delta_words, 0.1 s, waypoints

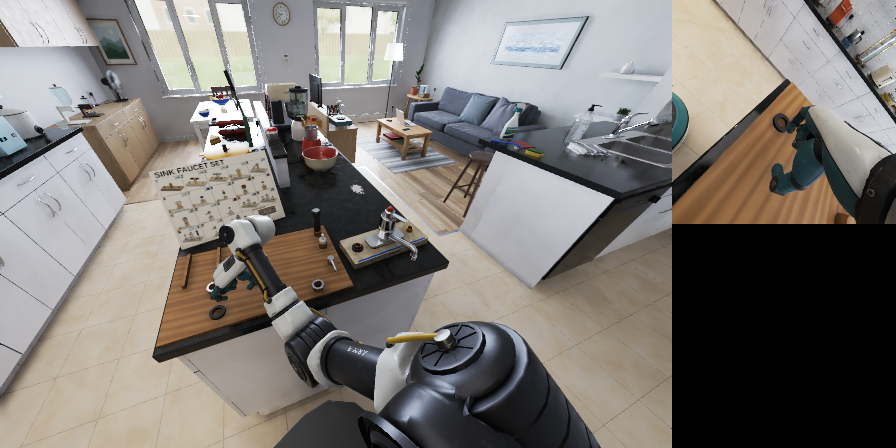R -285 572 383, 0 100 4, -86 2 -51, 35, tips 15 12 111, 15 81 112, 7 44 74, -10 40 66, -21 39 60. Base. Head -42 38. Camera 624, 0 63 78, 100 0 0

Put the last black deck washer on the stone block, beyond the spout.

R left 41 up 1 near 29 tipnear 2 ccw 12 tipright 1 close 1t500500499i500500500m500500499r500500500l500500500 B499499500 E502501
